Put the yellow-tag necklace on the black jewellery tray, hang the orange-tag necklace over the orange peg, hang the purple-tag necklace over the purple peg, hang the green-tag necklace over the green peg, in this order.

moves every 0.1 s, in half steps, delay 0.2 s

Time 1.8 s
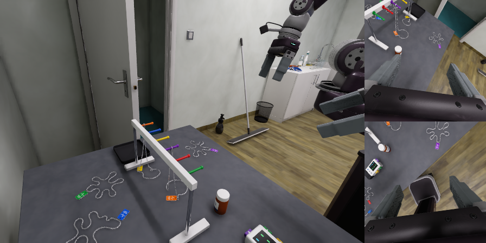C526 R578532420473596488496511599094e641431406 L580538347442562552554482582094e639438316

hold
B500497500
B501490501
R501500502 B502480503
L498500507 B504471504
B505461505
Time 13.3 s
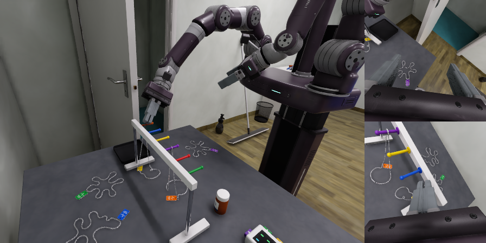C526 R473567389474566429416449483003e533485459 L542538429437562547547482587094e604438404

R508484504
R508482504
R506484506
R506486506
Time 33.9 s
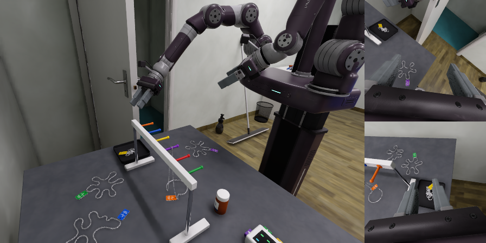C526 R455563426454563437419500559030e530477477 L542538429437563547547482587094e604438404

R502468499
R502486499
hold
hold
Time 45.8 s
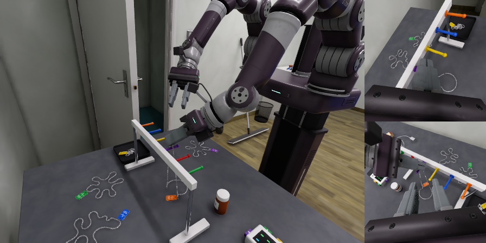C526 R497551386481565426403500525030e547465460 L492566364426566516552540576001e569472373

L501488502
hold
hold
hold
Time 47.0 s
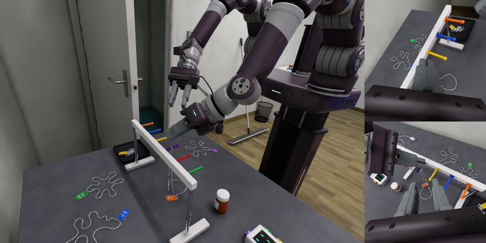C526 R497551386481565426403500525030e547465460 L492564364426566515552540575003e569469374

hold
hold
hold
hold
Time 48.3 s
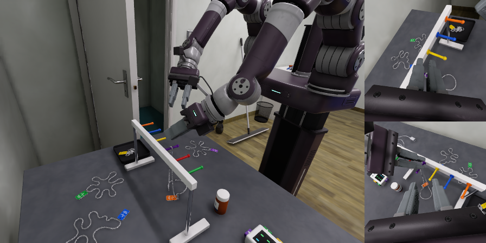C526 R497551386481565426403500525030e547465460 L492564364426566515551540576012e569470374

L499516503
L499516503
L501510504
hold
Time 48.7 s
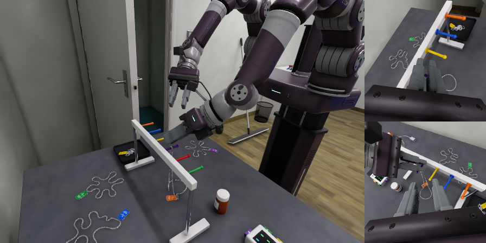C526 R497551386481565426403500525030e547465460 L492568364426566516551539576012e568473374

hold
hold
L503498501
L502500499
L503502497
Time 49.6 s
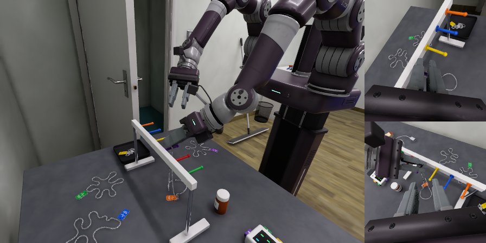C526 R497551386481565426403500525030e547465460 L492569363426566516551540576012e568474373

hold
hold
hold
hold
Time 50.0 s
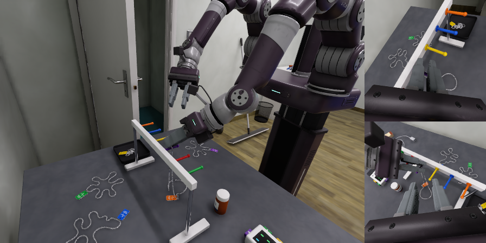C526 R497551386481565426403500525030e547465460 L492569364426566516551540576012e568474373

hold
L503498501500500500494
hold
hold
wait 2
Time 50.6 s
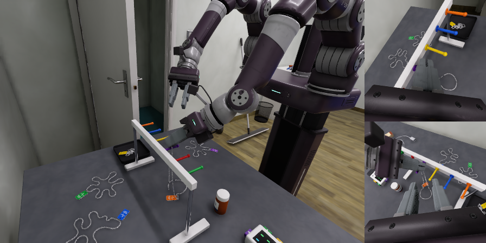C526 R497551386481565426403500525030e547465460 L492569363426566516551539576002e568474373

hold
hold
hold
hold
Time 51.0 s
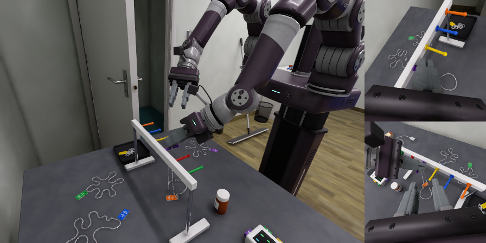C526 R497551386481565426403500525030e547465460 L492569364426566516551539576002e568474373

hold
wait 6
L503488503
L506478504
L505470503
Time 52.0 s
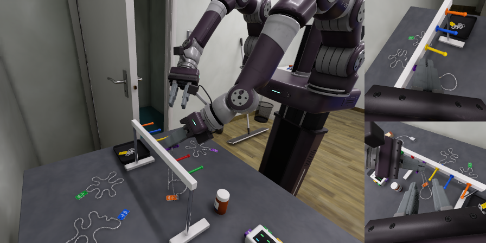C526 R497551386481565426403500525030e547465460 L492569364426566516551539576002e568473373

L504470501
L502480499
hold
hold
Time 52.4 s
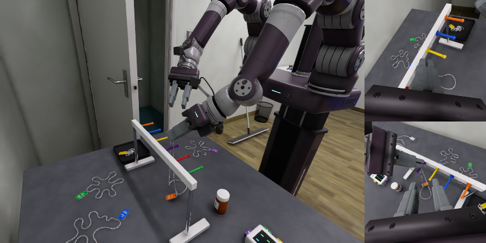C526 R497551386481565426403500525030e547465460 L493563363426566516551539576002e570469374

hold
hold
hold
R501500497 L504486499504494501500
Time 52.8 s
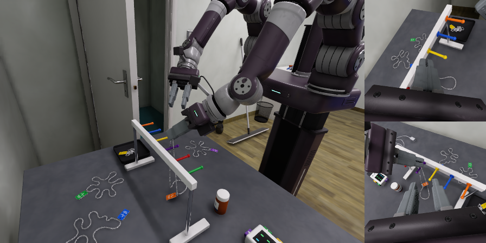C526 R497551386481565426403500525030e547465460 L493563363426566516551539576002e570469374

R501502491500498500500 L506472494508488499500
R502506480498496501500 L509458489514482498500
R502508472498496501497 L510448484520476498500
R502512461498494501500 L510444484522474497500
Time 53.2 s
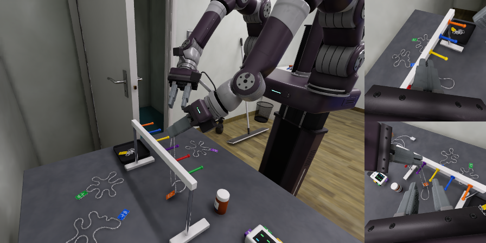C526 R497552384482565426403500524030e547467459 L494558362425565514545534583002e572465374

R501516451496492501500 L510442484522474497500
R500518449496492501500 L509444482520474498500
R500516449496494501500 L509444482520474498500
R499512456496494501500 L510442484520474498500
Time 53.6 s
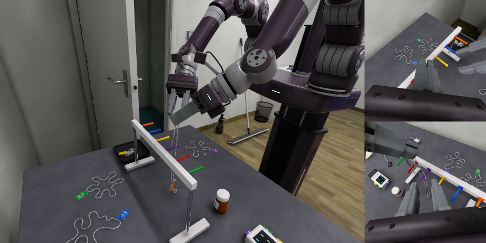C526 R497556374486564424402500518027e544473453 L496546358424565509527518594002e578457376

R500508466496494501500 L510446486520476496500
R501506479 L507454489518480496500
R501502489 L506468492512486498500
R501500497 L503482497506492500500
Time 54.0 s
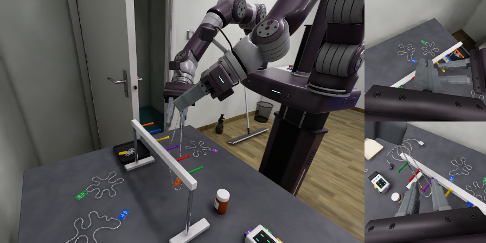C526 R496558365489562423401501515027e542479448 L498535354424565505510503599002e583450378

hold
hold
hold
hold
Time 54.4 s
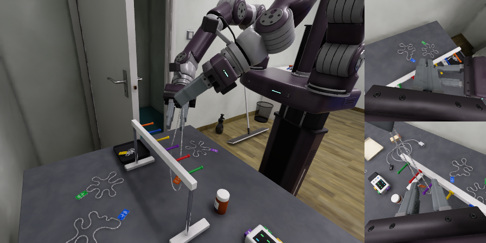C526 R496559365489562422401500515027e542480448 L498533353424565505506500600002e584449378

hold
hold
hold
hold
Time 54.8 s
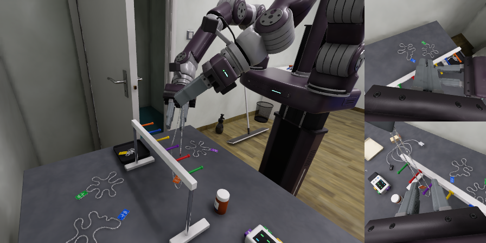C526 R496559365489562422401500515027e542480448 L498533353424565505506500600002e584449378

hold
hold
hold
hold
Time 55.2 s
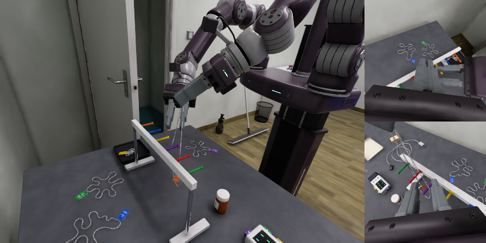C526 R496559365489562422401500515027e542480448 L498533353424565505506500600002e584449378

hold
hold
hold
hold
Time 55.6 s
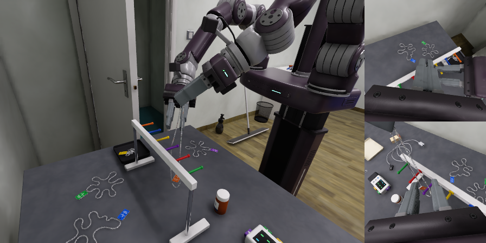C526 R496559365489562422401500515027e542480448 L498533353424565505506500600002e584449378

hold
hold
hold
hold
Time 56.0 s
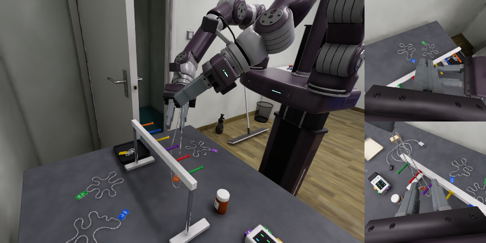C526 R496559365489562422401500515027e542480448 L498533353424565505506500600002e584449378

hold
hold
hold
hold
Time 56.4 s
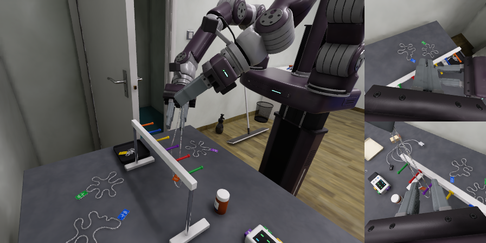C526 R496559365489562422401500515027e542480448 L498533353424565505506500600002e584449378

hold
hold
hold
hold
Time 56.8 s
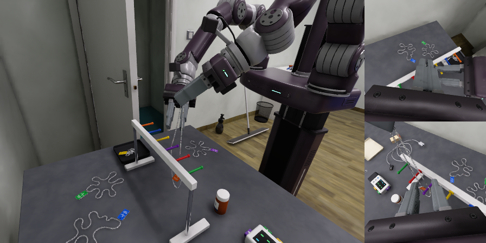C526 R496559365489562422401500515027e542480448 L498533353424565505506500600002e584449378

hold
hold
hold
hold
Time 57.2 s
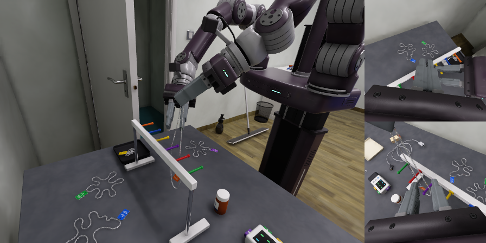C526 R496559365489562422401500515027e542480448 L498533353424565505506500600002e584449378

hold
hold
hold
hold
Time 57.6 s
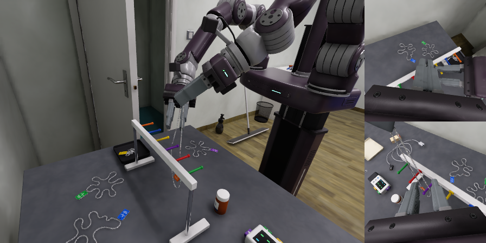C526 R496559365489562422401500515027e542480448 L498533353424565505506500600002e584449378

hold
R501502496
R501508489
R500514481499498503500
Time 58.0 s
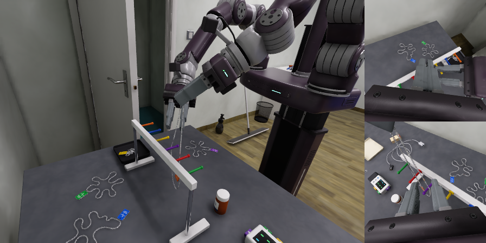C526 R496559364489562422401500515027e542480447 L498533353424565505506500600002e584449378

R501520477
R500516481
R499508490
R501502496
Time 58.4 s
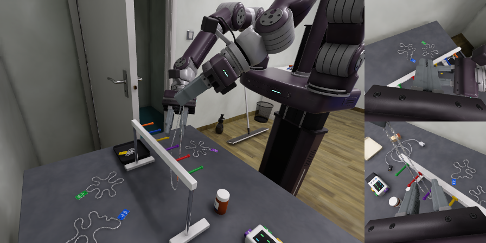C526 R496563359489562422401500514027e541485444 L498533353424565505506500600002e584449379

hold
hold
R501498504500500500479
hold
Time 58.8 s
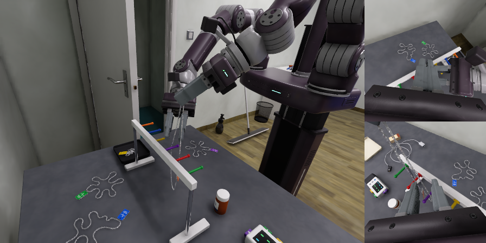C526 R496563358489562422401500514027e541486444 L498533353424565505506500600002e584449379

hold
hold
hold
hold
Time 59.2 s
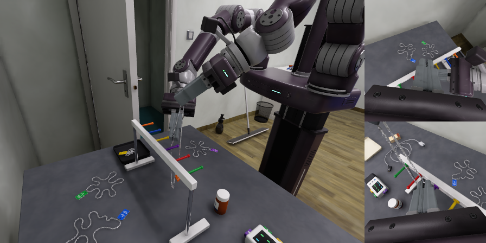C526 R496564358489562422401500514003e541486444 L498533353424565505506500600002e584449378

hold
R501496504 L503498503
R502492508 L506502506
R504484513 L509510510499502498500
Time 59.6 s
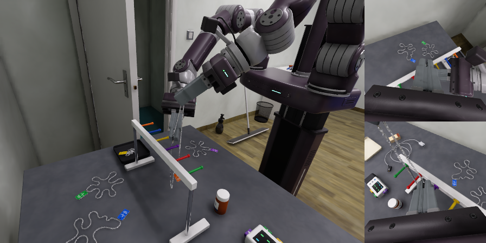C526 R496563358489562422401500514003e541486444 L498533353424565505506500600002e584449378

R505476523500502500500 L517518513
R506468532 L523524520
R511462541502502499500 L531524526499502498500
R517458547504502499500 L536522534499504498500
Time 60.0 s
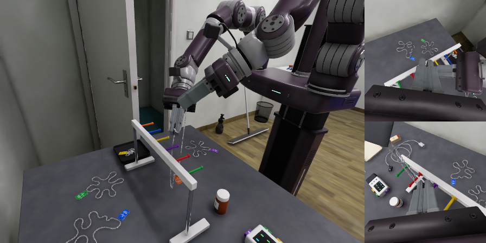C526 R497559362488562422401499515003e543481447 L501537355425566505507500600002e584449379

R518456557504504499500 L535522543501506497500
R517456566504506499500 L527522552501510497500
R510462570503506497500 L515518558499512498500
R501470573501508497500 L504514564499512498500
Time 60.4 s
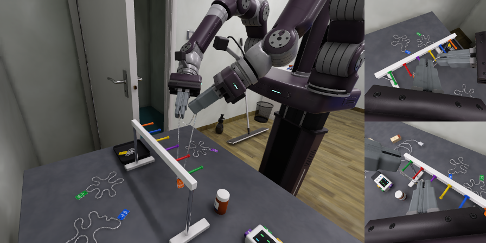C526 R500550374485563424402499518003e547468454 L508542364426567509512500599002e586449381

R489480577502510499500 L491506570500514500500
R483488579504512499500 L480500574500516500500
R471496579504514499500 L465500572500518500500
R458500579502516499500 L454500572503518501500
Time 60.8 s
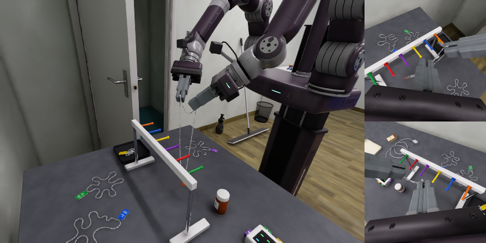C526 R498545390480564426403500526003e550460464 L506544378428568516522501598002e583449386

R454502572502518499500 L454502565503518501500
R456502560502516499500 L461500555501516502500
R463500550502514499500 L470498543501512502500
R473500540500510500500 L476498535501510502500
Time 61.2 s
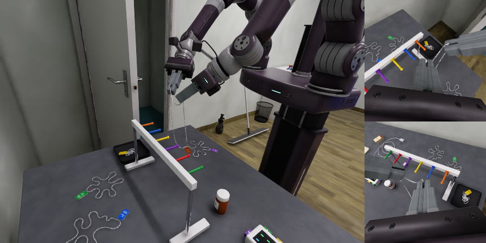C526 R488545406472565430407500537003e548459471 L496545392431567526535500594002e577452390

R482500529500508500500 L483498525501506502500
R487500519 L490498516501504502500
R494498508
R499498503501502502500 L501498502
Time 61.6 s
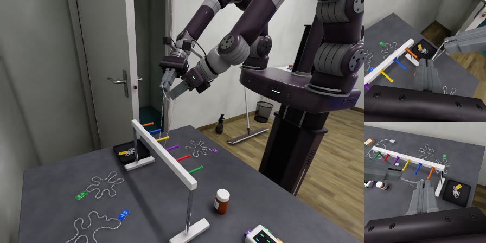C526 R483546412468565431410501543003e547459474 L492545398431567529539500592002e574454392

hold
L503498501
hold
R503498501
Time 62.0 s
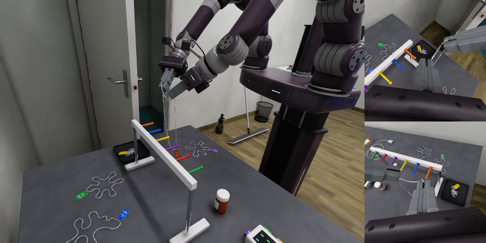C526 R483546412467565432410500544003e547459474 L492545398431566530540500592002e574454392

hold
hold
hold
hold
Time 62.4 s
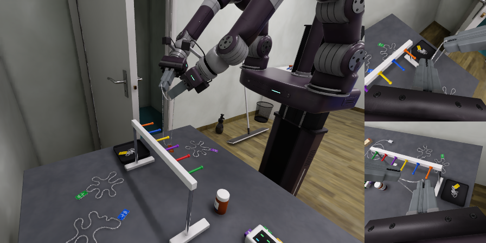C526 R483546413467565432410500544003e547459474 L492545399431566530540500592002e574454392

hold
hold
hold
hold
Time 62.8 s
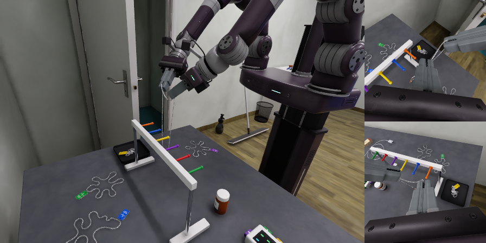C526 R483546413467565432410500544003e547459474 L492545398431566530540500592002e574454392

hold
hold
hold
hold
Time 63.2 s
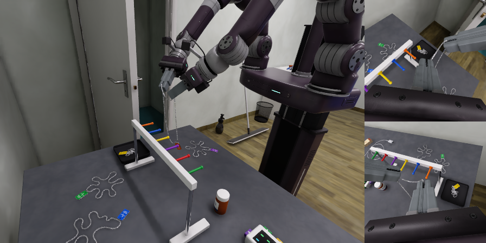C526 R483546413467565432410500544003e547459474 L492545398431566530540500592002e574454392

hold
hold
hold
hold
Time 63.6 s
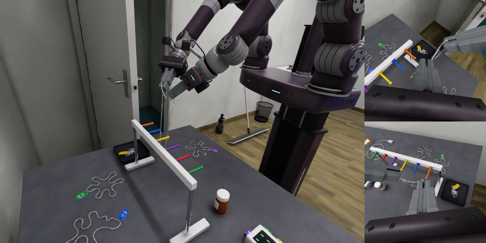C526 R483546413467565432410500544003e547459474 L492545398431566530540500592002e574454392

hold
hold
hold
hold
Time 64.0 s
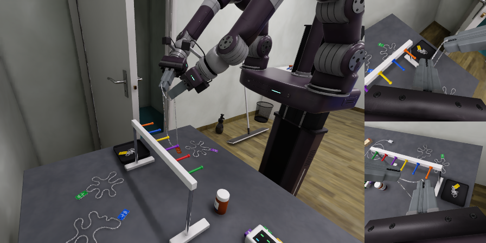C526 R483546413467565432410500544003e547459474 L492545398431566530540500592002e574454392

hold
hold
hold
hold
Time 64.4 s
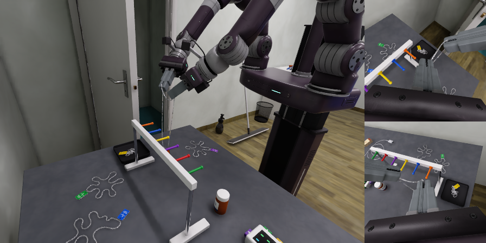C526 R483546413467565432410500544003e547459474 L492545398431566530540500592002e574454392

hold
hold
hold
hold
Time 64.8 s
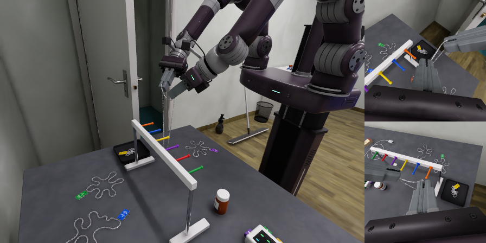C526 R483546413467565432410500544003e547459474 L492545398431566530540500592002e574454392

hold
hold
hold
hold
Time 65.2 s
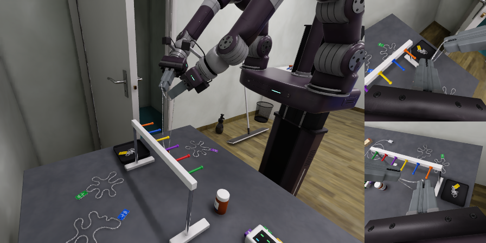C526 R483546413467565432410500544003e547459474 L492545398431566530540500592002e574454392

hold
hold
hold
hold
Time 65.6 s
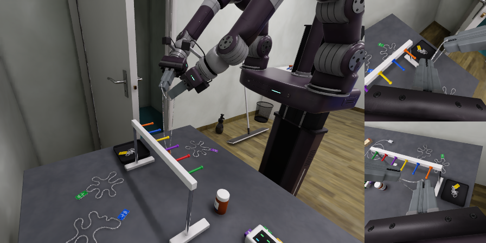C526 R483546413467565432410500544003e547459474 L492545398431566530540500592002e574454392

hold
hold
hold
hold
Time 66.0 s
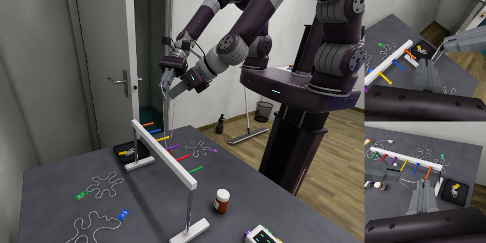C526 R483546413467565432410500544003e547459474 L492545398431566530540500592002e574454392

hold
hold
hold
hold
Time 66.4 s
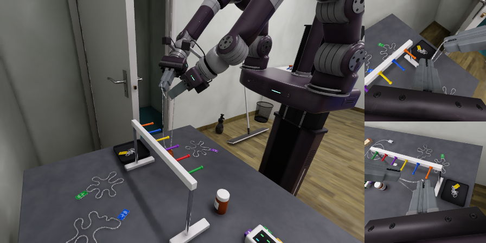C526 R483546413467565432410500544003e547459474 L492545398431566530540500592002e574454392

R497500497 L497500497
R491502492 L489502493
R483504487 L482504489501498502500
R477506482498500501500 L476506485501496502500
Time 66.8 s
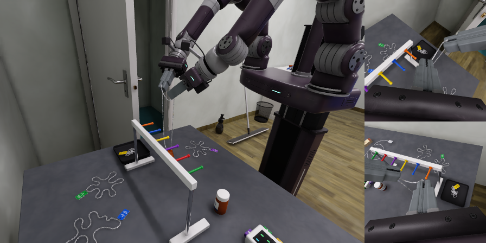C526 R482546412467565432410500544003e546460473 L491546398431566530540500592002e573455392

R470510478 L470508478501496502500
R464512474 L465512476501496502500
R464514472498500501500 L460516475499496503500
R466516473 L459518477499496504500
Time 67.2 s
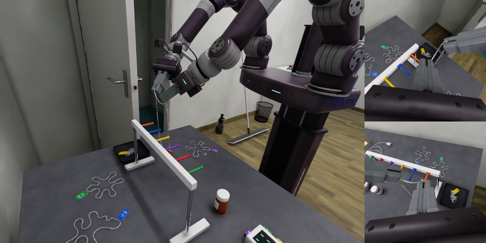C526 R475548407467565431410500543003e540465470 L483548393430565528537500593002e568459389

R472518480497502503500 L463522484501496504500
R480518490 L467526490
R492522501 L474530498
R501526510500502500500 L480534504
